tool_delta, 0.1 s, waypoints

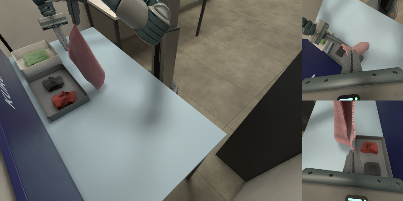R -454 540 789, 37 76 -53, -82 0 -57, 3. L -321 355 718, -23 94 24, 96 26 -11, 2. Base. Camera 765, 0 79 62, 100 0 0

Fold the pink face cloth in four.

R491502460503482495499 L490506514500499537499 B499500500
